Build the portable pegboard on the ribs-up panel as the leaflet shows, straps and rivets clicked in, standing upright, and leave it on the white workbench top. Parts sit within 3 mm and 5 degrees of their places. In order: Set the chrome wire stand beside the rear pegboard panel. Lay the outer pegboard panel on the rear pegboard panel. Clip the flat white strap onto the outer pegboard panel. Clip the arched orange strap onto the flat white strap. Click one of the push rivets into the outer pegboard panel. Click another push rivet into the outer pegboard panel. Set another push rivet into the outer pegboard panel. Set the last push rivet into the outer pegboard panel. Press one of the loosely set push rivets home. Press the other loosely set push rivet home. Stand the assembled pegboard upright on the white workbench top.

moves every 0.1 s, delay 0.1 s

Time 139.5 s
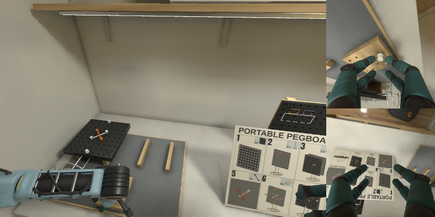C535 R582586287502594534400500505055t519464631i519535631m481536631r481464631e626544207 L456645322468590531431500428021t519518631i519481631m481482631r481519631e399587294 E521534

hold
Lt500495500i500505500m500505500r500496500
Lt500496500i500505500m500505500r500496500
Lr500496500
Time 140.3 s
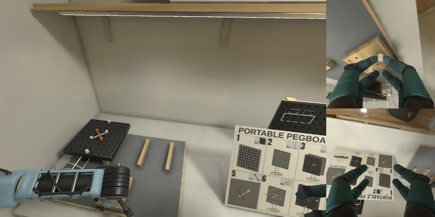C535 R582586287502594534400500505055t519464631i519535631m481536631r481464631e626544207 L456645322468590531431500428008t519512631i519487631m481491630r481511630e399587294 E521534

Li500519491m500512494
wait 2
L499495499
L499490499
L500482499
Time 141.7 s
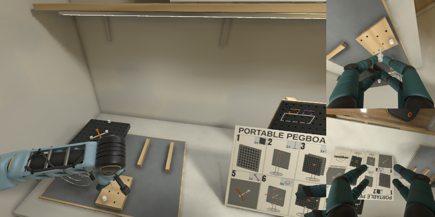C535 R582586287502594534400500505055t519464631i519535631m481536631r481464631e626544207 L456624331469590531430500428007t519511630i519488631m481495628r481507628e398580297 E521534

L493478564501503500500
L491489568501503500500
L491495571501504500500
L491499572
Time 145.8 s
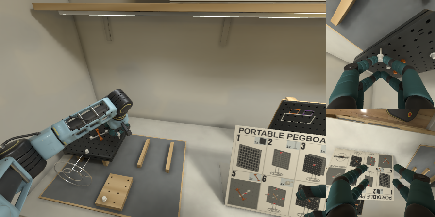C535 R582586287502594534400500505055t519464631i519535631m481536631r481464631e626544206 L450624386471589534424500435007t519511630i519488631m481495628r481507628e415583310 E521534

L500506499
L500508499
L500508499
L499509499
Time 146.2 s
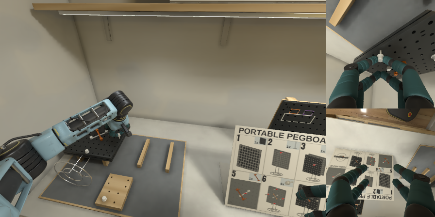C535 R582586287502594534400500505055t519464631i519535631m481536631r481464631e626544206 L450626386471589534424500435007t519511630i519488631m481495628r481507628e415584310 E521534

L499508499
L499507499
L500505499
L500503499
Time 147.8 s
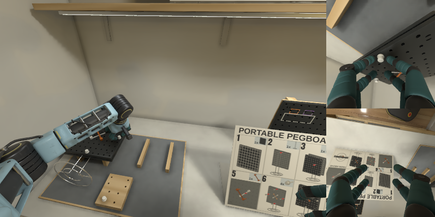C535 R582586287502594534400500505055t519464631i519535631m481536631r481464631e626544206 L450630386471589534424500435023t519520631i519480631m481483630r481517630e415585309 E521534

L500494499
L500488499
L500482498
L499478492t500499500i500503499m500503499r500497499
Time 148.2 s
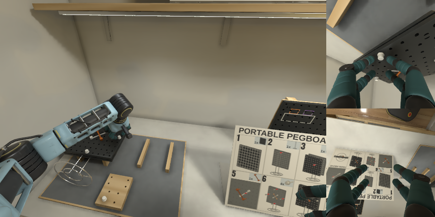C535 R582586287502594534400500505055t519464631i519535631m481536631r481464631e626544206 L450628386471589534424500435024t519520631i519480631m481481631r481519631e415584309 E521534

L499477482t500493498i500513496m500513496r500487496
L499479467500499500500t500497500i500505499m500505499r500495499
L498483450500498500500t500491497i500513495m500513495r500487495
L498488437500497500500t500503501i500495502m500494502r500506502
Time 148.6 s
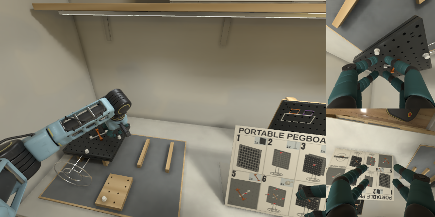C535 R582586287502594534400500505055t519464631i519535631m481536631r481464631e626544206 L450621380471589534424501435012t519515630i519487629m481488629r481512629e412582308 E521534

L497490429499496500500
L497492426499496500500m500491503
L498492425499496500500
L498496426499496500500
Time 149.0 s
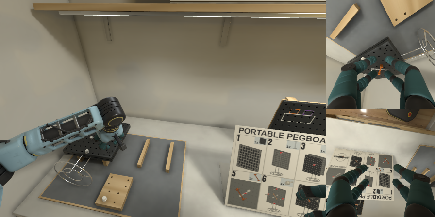C535 R582586287502594534400500505055t519464631i519535631m481536631r481464631e626544207 L449618360470589534427501432018t519518631i519483631m481483631r481517631e403579302 E521534

L498503429
L498516433498497500500
L498531439498497500500
L498542446498497500500
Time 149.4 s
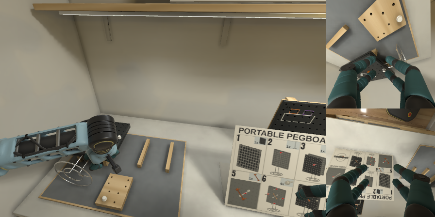C535 R582586287502594534400500505055t519464631i519535631m481536631r481464631e626544207 L449620339469589534428502430019t519518631i519483631m481482631r481518631e395574294 E521534

L498548455498497499500
L499544466
L499536478
L500526488
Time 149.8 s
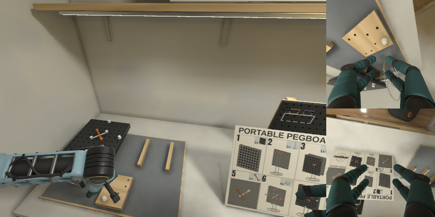C535 R582586287502594534400500505055t519464631i519535631m481536631r481464631e626544207 L448633326469589532430501428019t519518631i519482631m481482631r481518631e392573291 E521534

L500516494
L500509497
L500504499500500500500
hold
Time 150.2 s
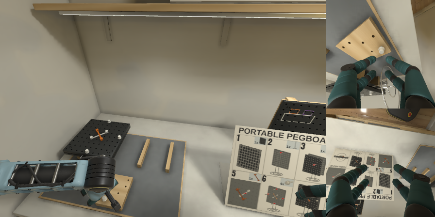C535 R582586287502594534400500505055t519464631i519535631m481536631r481464631e626544207 L448639324469590531431501428019t519518631i519482631m481482631r481518631e392575290 E521534

hold
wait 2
L499503498
L499506498
L498511498500500501500
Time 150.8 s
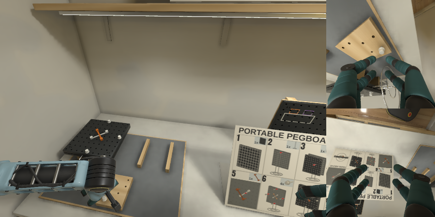C535 R582586287502594534400500505055t519464631i519535631m481536631r481464631e626544207 L448639324469590531431501428019t519518631i519482631m481482631r481518631e392576290 E521534

L499514498
L499514498
L499511498
L500507499
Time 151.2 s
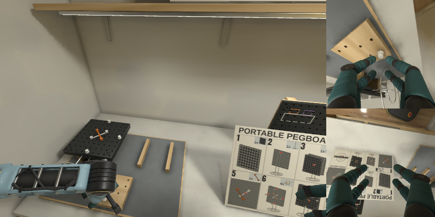C535 R582586287502594534400500505055t519464631i519535631m481536631r481464631e626544207 L448643324468590531431500428019t519518631i519482631m481482631r481518631e393578290 E521534

L500503499
hold
Lt500496500i500504500m500504500r500496500
hold
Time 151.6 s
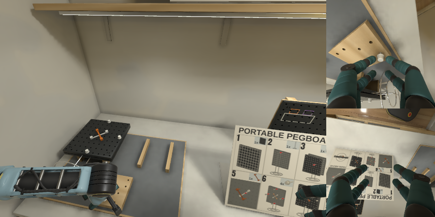C535 R582586287502594534400500505055t519464631i519535631m481536631r481464631e626544207 L448645324468589531431500428019t519518631i519482631m481482631r481518631e393578290 E521534

Lt500496500i500504500m500504500r500496500
Lt500496500i500504500m500504500r500496500
Lt500496500i500504500m500504500r500496500
Lt500499500i500503499m500502499r500498499
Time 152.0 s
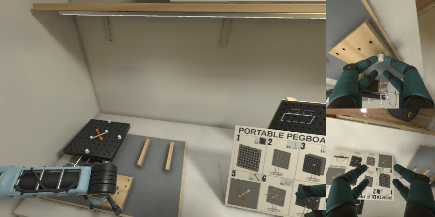C535 R582586287502594534400500505055t519464631i519535631m481536631r481464631e626544207 L448645324468589531431500428011t519514631i519487631m481487631r481513631e393578290 E521534

Lt500495497i500510495m500508496r500492496
Lt500491495i500517492m500514493r500485493
Lt500489495i500518492m500515493r500485493
hold
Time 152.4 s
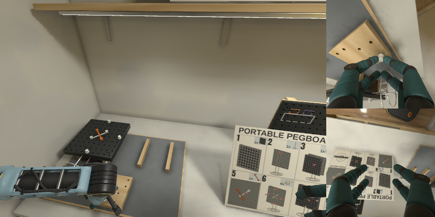C535 R582586287502594534400500505055t519464631i519535631m481536631r481464631e626544207 L448645324468589531431500428007t519512630i519489630m481494628r481506628e393578290 E521534

Lt500489496
Li500517492
hold
hold
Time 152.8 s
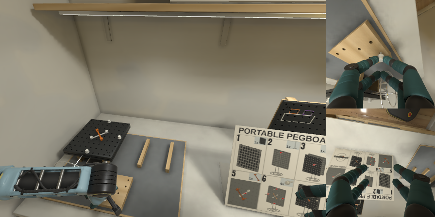C535 R582586287502594534400500505055t519464631i519535631m481536631r481464631e626544207 L448645324468589531431500428007t519512630i519489630m481494628r481506628e393578290 E521534

L500496499
L500491499
L499483499
L499475500
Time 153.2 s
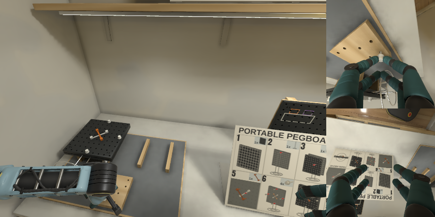C535 R582586287502594534400500505055t519464631i519535631m481536631r481464631e626544207 L448643324468589531431500428007t519512630i519489630m481494628r481506628e393578290 E521534

L498466502
L495459506
L487455517500501500500
L480455529
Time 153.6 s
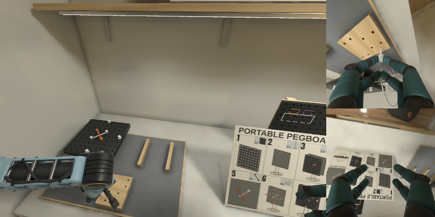C535 R582586287502594534400500505055t519464631i519535631m481536631r481464631e626544207 L447633325468590531430500428007t519512630i519489630m481494628r481506628e392573290 E521534

L472456539500502500500
L468459546500502500500
L465465550500503500500
L463472553500503500500
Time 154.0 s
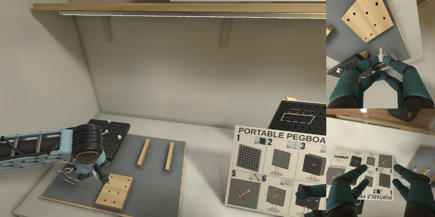C535 R582586287502594534400500505055t519464631i519535631m481536631r481464631e626544207 L439621337469590531429500430007t519512630i519489630m481494628r481506628e389562287 E521534

L461481556501504500500
L460490558501504500500
L458496559501504501500
L458499559501504501500
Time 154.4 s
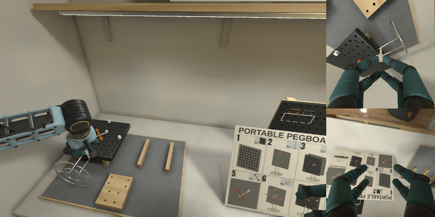C535 R582586287502594534400500505055t519464631i519535631m481536631r481464631e626544207 L428615354470590532426500432007t519512630i519489630m481494628r481506628e388559285 E521534

L458500559501504501500
L458501559
L458501560502504501500e515525522
L459502559
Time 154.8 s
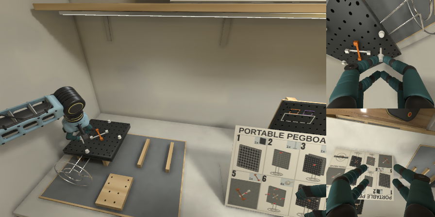C535 R583586287502594534400500505055t519464631i519535631m481536631r481464631e626544207 L415615373472590533424500435007t519512630i519489630m481494628r481506628e390564289 E521534

L461503557501504501500
L464503551
L473506539501503501500
L482509525
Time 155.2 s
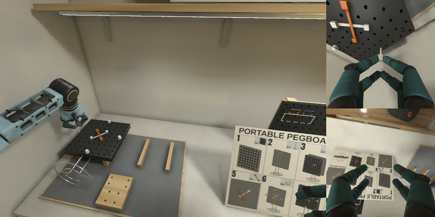C535 R582586287502594534400500505055t519464631i519535631m481536631r481464631e626544206 L403616390473590534422500438007t519512630i519489630m481494628r481506628e396572297 E521534

L491510513
L496510505
L499509501
L500508500
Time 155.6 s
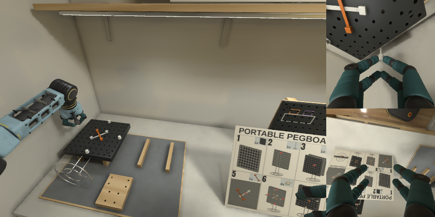C535 R582586287502594534400500505055t519464631i519535631m481536631r481464631e626544206 L400619395473590535421500439007t519512630i519489630m481494628r481506628e400575301 E521534

L501506499
L501506499
hold
L501503499
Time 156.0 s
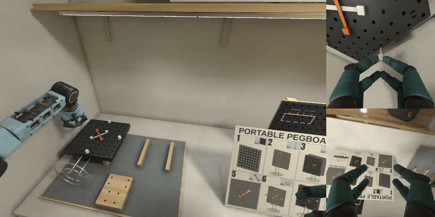C535 R582586287502594534400500505055t519464631i519535631m481536631r481464631e626544206 L400621395473590535421500439007t519512630i519489630m481494628r481506628e401576301 E521534

hold
hold
L500500498
hold
hold
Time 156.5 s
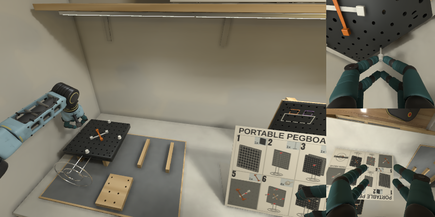C535 R582586287502594534400500505055t519464631i519535631m481536631r481464631e626544206 L400622395473590535421500439007t519512630i519489630m481494628r481506628e401576301 E521534

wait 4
L501498498
hold
hold
hold
L501500499
